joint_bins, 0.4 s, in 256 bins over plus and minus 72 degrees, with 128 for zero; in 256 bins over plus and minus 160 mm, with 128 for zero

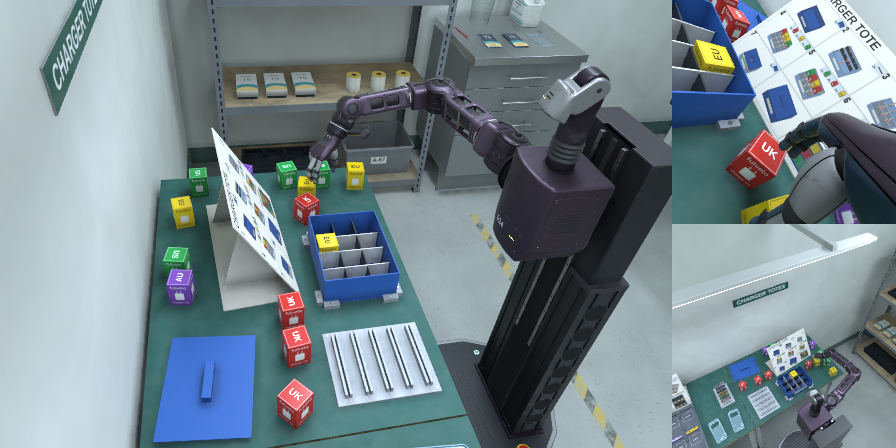R joints 102 82 -109 88 115 -51 -37, 480 -401 130, 3 2 -100, 83 56 3, 66, tips 13 0 105, 20 79 106, 5 79 105, -8 34 56, -18 33 50. Torso joints 616. Base. Camera 737 810 998, -19 -74 -65, -98 20 6

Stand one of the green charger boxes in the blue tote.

127 135 131 122 116 131 147 210 128 128 128 128 128 128 128 128 128 128 128 128 128 128 128 128 128 128 128
